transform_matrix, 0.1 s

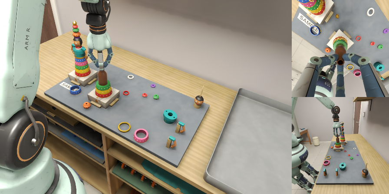R 427 147 201, 1 0 -100, 21 -98 0, 13, tips 0 -14 145, 13 7 145, -13 7 145. Base. Camera -107 -354 678, 66 35 -67, 52 -85 7
matrix: 0.978 0.207 0.006 0.427 0.207 -0.978 0.003 0.147 0.007 -0.002 -1.000 0.201; gripper: 0.013; thumb: 0.000 -0.014 0.145; index: 0.013 0.007 0.145; middle: -0.013 0.007 0.145
base: 0.000 0.000 0.000

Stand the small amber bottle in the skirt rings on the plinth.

matrix: 0.978 0.207 0.007 0.427 0.207 -0.978 0.004 0.147 0.008 -0.002 -1.000 0.202; gripper: 0.008; thumb: 0.000 0.002 0.136; index: -0.008 -0.005 0.131; middle: 0.007 -0.006 0.131
